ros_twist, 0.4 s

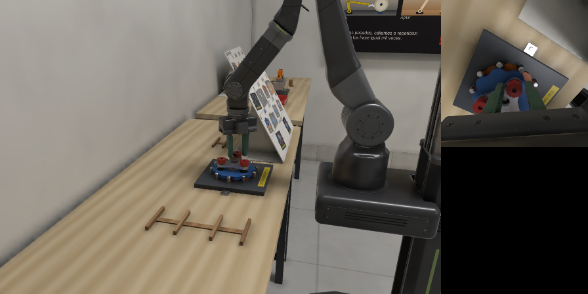R 425 -32 69, 0 -1 -100, -82 -58 0, 37. Base. Camera 184 1013 494, 26 -90 -35, -96 -27 0

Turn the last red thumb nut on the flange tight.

twist: {linear: {x: -0.001, y: -0.001, z: 0.001}, angular: {x: -0.01, y: 0.02, z: 2.18}}
gripper: {position: 0.037}
cmd_vel: {linear: {x: 0.000, y: 0.000}, angular: {z: 0.000}}
